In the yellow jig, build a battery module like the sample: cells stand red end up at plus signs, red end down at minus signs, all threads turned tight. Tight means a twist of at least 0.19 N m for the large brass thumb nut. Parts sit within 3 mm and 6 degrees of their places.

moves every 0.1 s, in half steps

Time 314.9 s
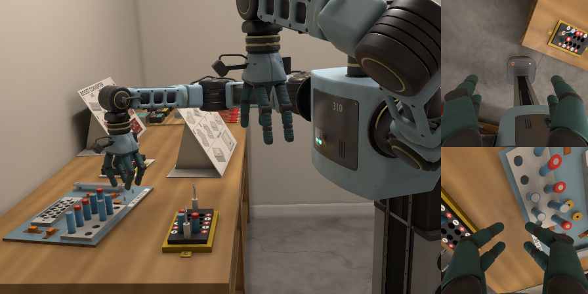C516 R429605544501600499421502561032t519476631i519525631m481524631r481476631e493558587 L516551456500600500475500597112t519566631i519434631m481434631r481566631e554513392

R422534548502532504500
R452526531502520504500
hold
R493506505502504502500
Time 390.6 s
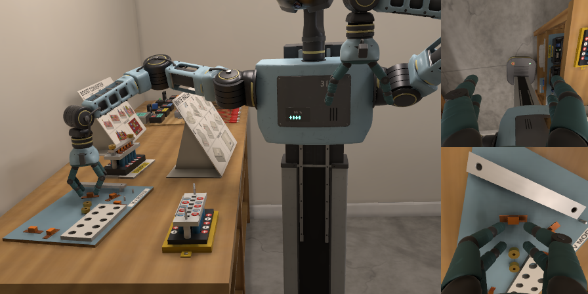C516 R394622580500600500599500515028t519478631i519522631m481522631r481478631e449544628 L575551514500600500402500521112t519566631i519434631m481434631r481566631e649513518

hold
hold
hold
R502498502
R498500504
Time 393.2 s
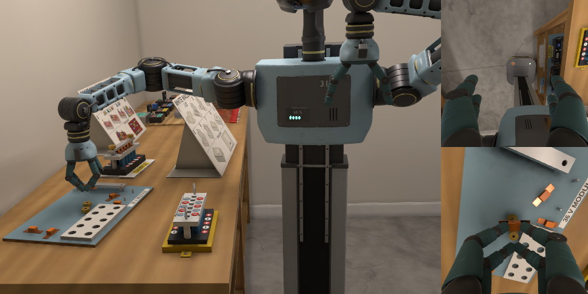C516 R399612561500600500599500510014t519485630i519515630m481505627r481495627e445544621 L575551513500600500402500521112t519566631i519434631m481434631r481566631e649513518

R622454408500510500500
R633464420498510500500
R640470428498510498500
R644474435498510498500t500515494i500477489m500486493r500514493e488512479
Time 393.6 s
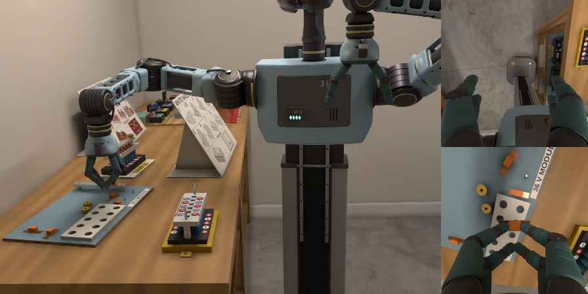C516 R419606546499600500600501504014t519485630i519515630m481505628r481495627e443544619 L575551514500600500402500521112t519566631i519434631m481434631r481566631e649513518

R645478439500510498500e483518470
R647482443500510498500
R648486447500510498500
R650494452500510498500t500514494i500478490m500487493r500513493
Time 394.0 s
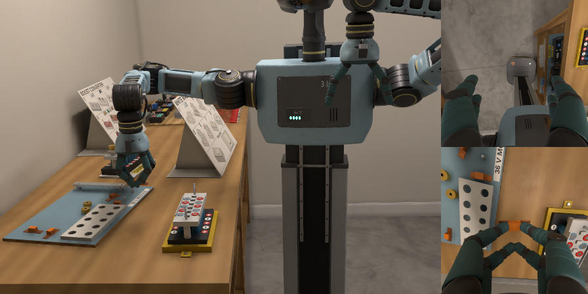C516 R442603537499600500600501499014t519485630i519515630m481506628r481495628e440547613 L575551514500600500402500521112t519566631i519434631m481434631r481566631e649513518

R650502454498510498500
R643514457498510498500t500513495i500479491m500488494r500512494
R635524462498508498500
R614528470500506498500
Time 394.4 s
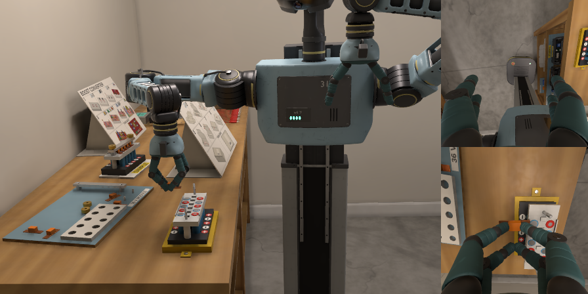C516 R464604529499600500600501493014t519485630i519516631m481506628r481495628e437552600 L575551514500600500402500521112t519566631i519434631m481434631r481566631e649513518

R593528478500506498500
R560520488
R533510495
hold
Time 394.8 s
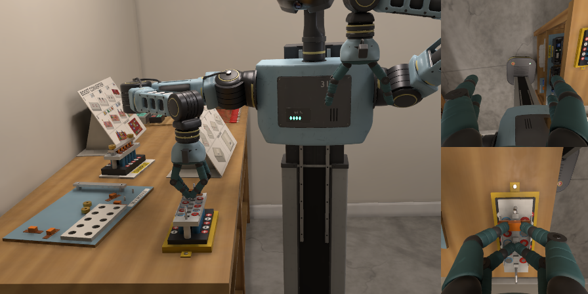C516 R475608526499600500600501491014t519485630i519516631m481506628r481495628e436557591 L575551513500600500402500521112t519566631i519434631m481434631r481566631e649513518

R506500501498500498500
hold
Ri500479491m500489494r500511494
hold
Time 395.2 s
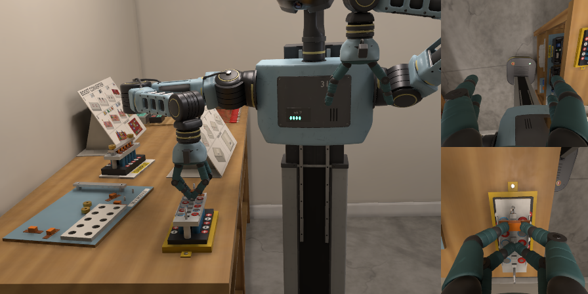C516 R476608526500600500600500491014t519485630i519516631m481506628r481495628e436557591 L575551514500600500402500521112t519566631i519434631m481434631r481566631e649513518

R500498502
R498500502
R498502502
R498506502
R500508502
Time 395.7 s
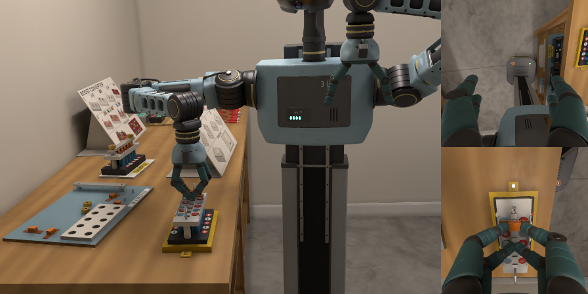C516 R475608526500600500600500491014t519485630i519516631m481506628r481495628e436556591 L575551514500600500402500521112t519566631i519434631m481434631r481566631e649513518

R500510502
R502510502
hold
hold
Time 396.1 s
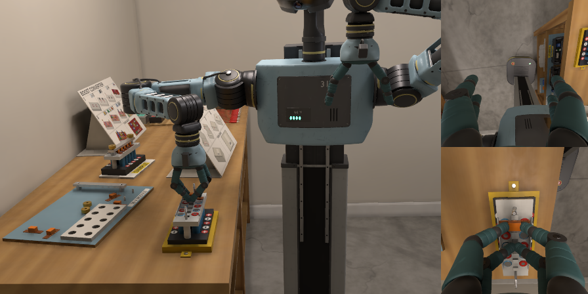C516 R475610526500600500600500491014t519485630i519516631m481506628r481495628e436557592 L575551514500600500402500521112t519566631i519434631m481434631r481566631e649513518

hold
Rt500509497i500484494m500491496r500508496
R502498502t500503499i500495498m500497499r500503499
Rt500499500i500501500m500501500r500499500
R502494502t500497500i500503500m500503500r500497500
R502476502t500495500i500505500m500505500r500495500
R498458502500502500500t500493500i500506500m500511501r500489501
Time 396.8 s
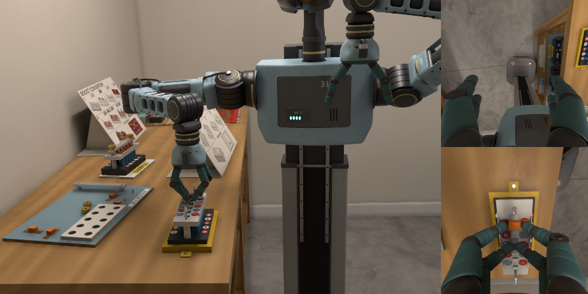C516 R475608526500600500600500491023t519481631i519520631m481510628r481490628e436556592 L575551514500600500402500521112t519566631i519434631m481434631r481566631e649513518

R476456499500512500500t500497500i500503500m500511502r500489502
R448468497500526500500m500509502r500490502
R414480495500546500500m500506501
R386490496500560500500m500504501r500496501
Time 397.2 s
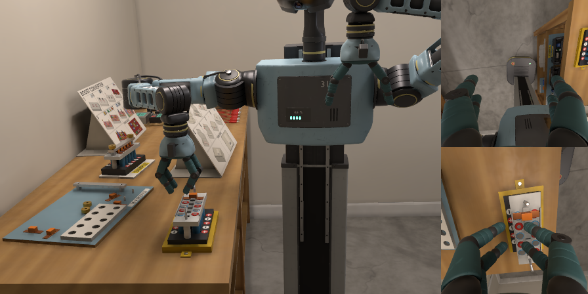C516 R466603525500600500597500475027t519478631i519522631m481520630r481480630e436554595 L575551514500600500402500521112t519566631i519434631m481434631r481566631e649513518

R363496498500572500500
R349504498500580502500
R341512497500584502500
R339518499500586502500
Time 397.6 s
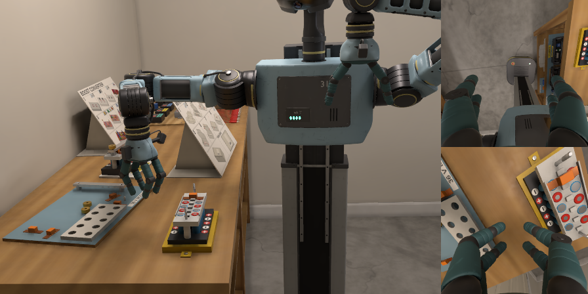C516 R443604524501600500578499437027t519478631i519522631m481522631r481478631e437552601 L575551514500600500402500521112t519566631i519434631m481434631r481566631e649513518

R339524501500586502500
R341526503500588502500
R343530503500588504500
R343532503502588504500
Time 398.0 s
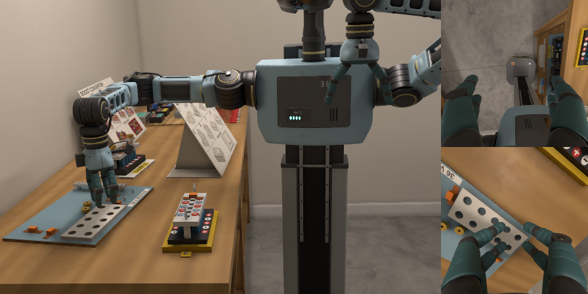C516 R417608524501600500540499408027t519478631i519522631m481522631r481478631e437553599 L575551514500600500402500521112t519566631i519434631m481434631r481566631e649513518

R345538504502586504500
R349544504500586502500
R359550503500582504500e498532423
R369552504500576504500
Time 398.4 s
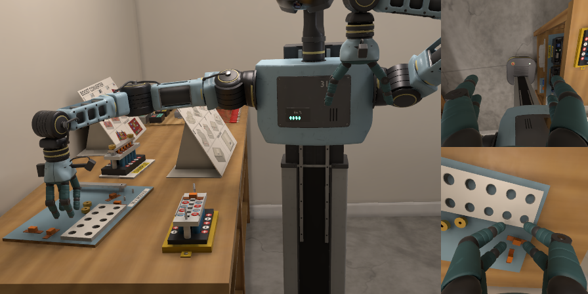C516 R393616525502600500494500400027t519478631i519522631m481522631r481478631e436558590 L575551514500600500402500521112t519566631i519434631m481434631r481566631e649513518

R391548503502564504500
R415542503502552504500
R449528503502532504500
hold
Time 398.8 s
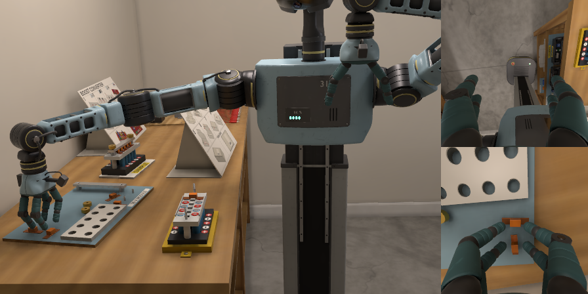C516 R380622525501600500468501405027t519478631i519522631m481522631r481478631e438562575 L575551513500600500402500521112t519566631i519434631m481434631r481566631e650513518

R494504501500506504500
hold
hold
hold
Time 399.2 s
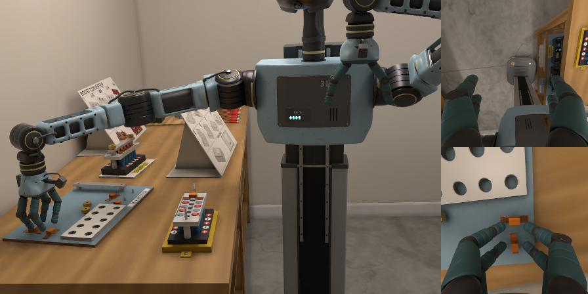C516 R379623525500600500467500406027t519478631i519522631m481522631r481478631e438562574 L575551514500600500402500521112t519566631i519434631m481434631r481566631e649513518

R506516499t500504500i500495500m500495500r500504500
R508528499500498500500
R508528499t500504500r500504500
R506516501500498500500t500504500i500495500m500495500r500504500
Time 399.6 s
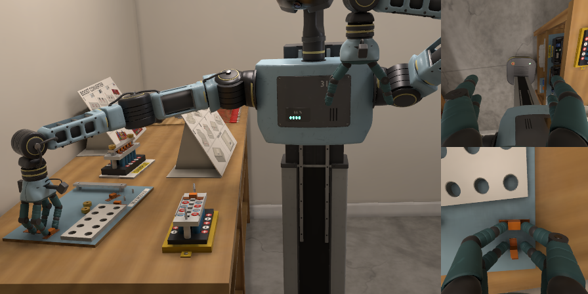C516 R380626525500600500467500406019t519483631i519518631m481517631r481482631e438563574 L575551514500600500402500521112t519566631i519434631m481434631r481566631e649513518

Rt500504500r500504500
Rt499500500i500499500m500499500r500501500
Rt500505498i500490497m500492497r500508497
Rt500511495i500481492m500484492r500516493
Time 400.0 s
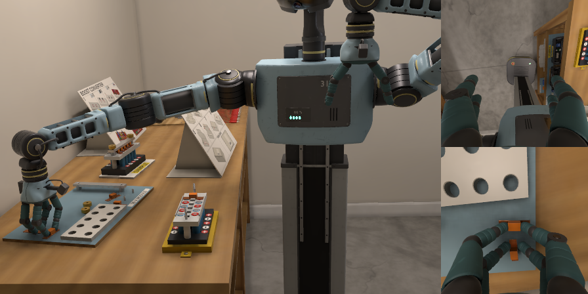C516 R380627525500600500468500405016t519484631i519516631m481512630r481488629e438564574 L575551514500600500402500521112t519566631i519434631m481434631r481566631e649513518

R504490500t500515494i500476489m500479490r500521490
R506478501500498500500t500514494i500478489m500485492r500515492
R524460501500486500500t500515494i500477489m500487494r500513494
R550446499500472500500
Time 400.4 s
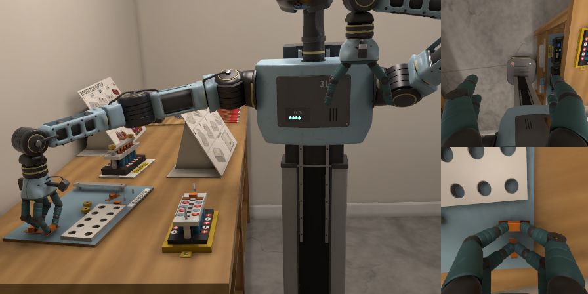C516 R381623524500600500471500404014t519485630i519515631m481505627r481494627e438563575 L575551513500600500402500521112t519566631i519434631m481434631r481566631e649513518

R583434497500454500500
R609428495500440500500
R631430494500428500500
R646436493500420498500
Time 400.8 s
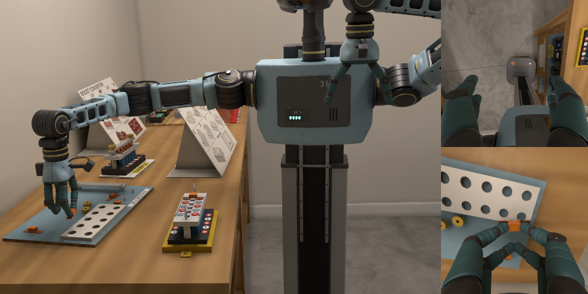C516 R397613523499600500503500400014t519485630i519515631m481505627r481494628e436558589 L575551514500600500402500521112t519566631i519434631m481434631r481566631e649513518

R654446492500416498500
R658454493502414498500
R660462493500414498500
R661466495502414496500
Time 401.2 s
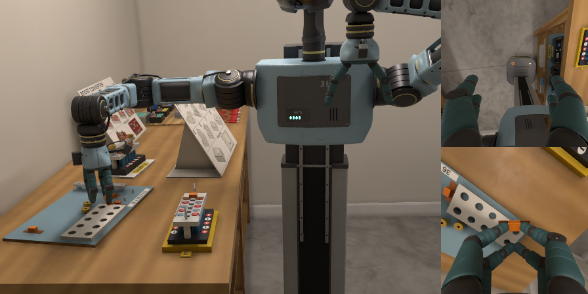C516 R422606521498600500547501412014t519485630i519515631m481505627r481494628e436554597 L575551514500600500402500521112t519566631i519434631m481434631r481566631e649513518

R663472495502414496500
R663478495500414496500
R663486495500412498500
R663496497500414498500
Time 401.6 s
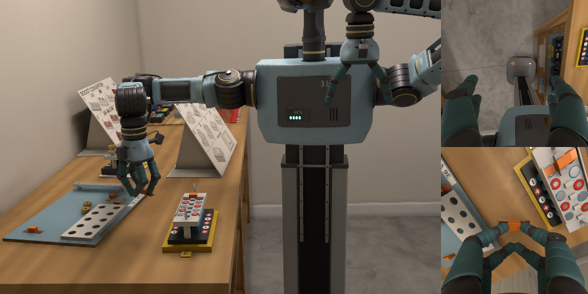C516 R447603520499600500582501443014t519485630i519515631m481505627r481494628e436553596 L575551514500600500402500521112t519566631i519434631m481434631r481566631e649513518

R657508499500416498500
R647520501500424498500
R625528501500436498500e500524448
R600528503500448498500e501518454
